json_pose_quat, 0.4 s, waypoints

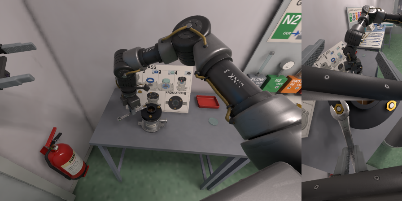R 579 -86 141, 0 0 -100, -96 -26 0, 12. L 554 181 476, 0 -100 4, -94 -1 -34, 110. Base. Camera 128 -27 635, 69 -25 -68, -34 -94 0
{"right": {"position": [0.579, -0.086, 0.141], "rotation": [0.000, 0.795, -0.606, 0.002], "gripper": 0.012}, "left": {"position": [0.554, 0.181, 0.476], "rotation": [0.412, 0.397, -0.569, 0.590], "gripper": 0.110}, "base": [0.000, 0.000, 0.000]}

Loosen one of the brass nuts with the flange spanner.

{"right": {"position": [0.557, -0.099, 0.141], "rotation": [0.003, 0.885, -0.466, 0.001], "gripper": 0.000}, "base": [0.000, 0.000, -0.001]}
